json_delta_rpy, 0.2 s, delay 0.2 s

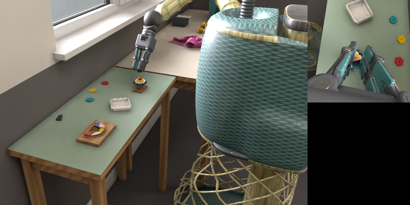R 512 -131 122, 10 53 -84, 98 -19 -1, 19. Camera -25 1136 680, 30 -82 -48, -94 -35 2

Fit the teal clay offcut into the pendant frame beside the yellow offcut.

{"arm": {"position": {"x": -3.8, "y": 46.7, "z": 1.7}, "rotation": {"roll": 0.2, "pitch": -0.1, "yaw": -0.5}, "grip": 0.14}}
